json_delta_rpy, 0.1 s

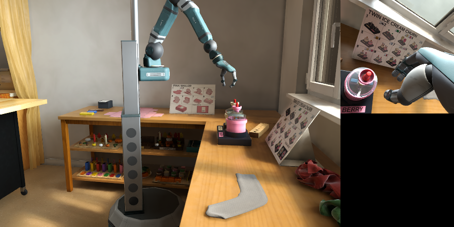R 459 -270 1099, 2 11 -99, 71 -70 -6, 33, tips 15 23 124, 21 70 126, 4 70 125. Base. Camera -48 -1738 1224, 12 98 -19, 99 -12 -1

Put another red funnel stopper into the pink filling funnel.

{"done": true}
